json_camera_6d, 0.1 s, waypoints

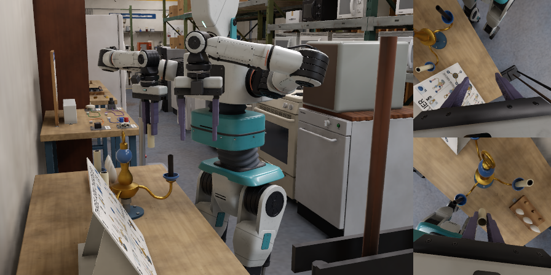R -202 -23 1591, -1 97 23, -82 -14 56, 24. L -22 -4 1239, 0 98 22, 99 2 -10, 78. Base. Camera 597, 0 -98 -22
{"right": {"position": [-0.202, -0.023, 1.591], "rotation": [-0.577, 0.183, -0.796, -0.817, -0.136, 0.561], "gripper": 0.024}, "left": {"position": [-0.022, -0.004, 1.239], "rotation": [0.102, -0.217, 0.971, 0.995, 0.022, -0.099], "gripper": 0.078}, "base": [0.000, 0.000, 0.000]}

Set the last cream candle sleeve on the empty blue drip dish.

{"right": {"position": [-0.142, -0.025, 1.538], "rotation": [-0.585, 0.178, -0.791, -0.811, -0.128, 0.571], "gripper": 0.018}, "left": {"position": [-0.022, -0.004, 1.239], "rotation": [0.101, -0.217, 0.971, 0.995, 0.019, -0.099], "gripper": 0.078}, "base": [0.000, 0.000, 0.000]}
